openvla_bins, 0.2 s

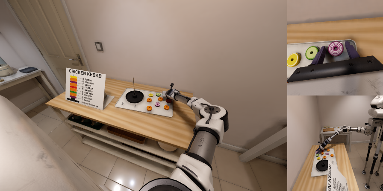R 228 -11 947, 6 0 100, 100 5 -6, 63. Base. Camera 608, 0 -78 -63

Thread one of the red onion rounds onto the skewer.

128 128 129 128 128 128 104 128 128 128
